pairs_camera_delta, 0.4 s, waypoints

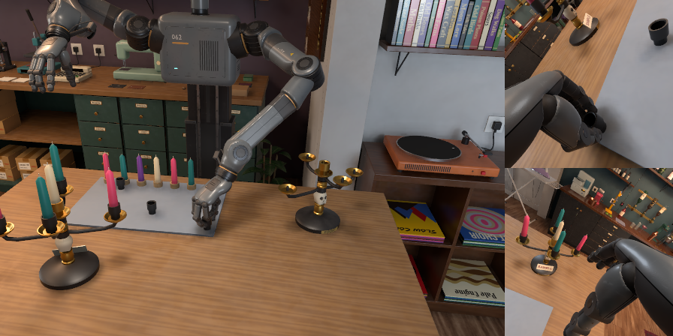R -544 -236 1120, 8 95 29, -18 30 -94, 96, tips 17 -13 122, 29 106 123, 6 107 125, -18 107 121. L -136 151 1163, -4 89 45, 72 -28 63, 20, tips 16 -24 124, 25 -62 126, 6 -60 125, -13 -40 63. Camera 1557, 3 -90 -44

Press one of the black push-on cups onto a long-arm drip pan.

R: position x=+0 y=-1 z=+0 rotation rx=+0.3 ry=-0.2 rz=+0.2 | L: position x=+12 y=-36 z=-18 rotation rx=+0.0 ry=+0.5 rz=+0.5 grip=-15 thumb thumb_x=+2 thumb_y=-18 thumb_z=-4 index index_x=-1 index_y=+11 index_z=-3 middle middle_x=+0 middle_y=+7 middle_z=-3 ring ring_x=+0 ring_y=-1 ring_z=-5
